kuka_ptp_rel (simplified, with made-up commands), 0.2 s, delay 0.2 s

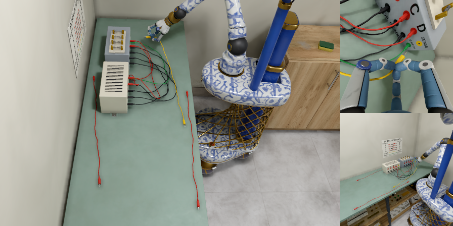R joints 66 29 45 122 43 1 -16, 558 -179 115, 65 1 -76, 40 -86 33, 2, tips 0 -11 132, 5 3 130, -8 5 132. Torso joints 488. Base. Camera 438 1528 1397, -2 -65 -76, -100 -6 7

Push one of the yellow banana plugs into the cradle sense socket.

PTP_REL {A1 -5.40, A2 2.79, A3 -4.67, A4 -5.56, A5 -0.59, A6 1.56, A7 0.59}
GRIP(0.0)
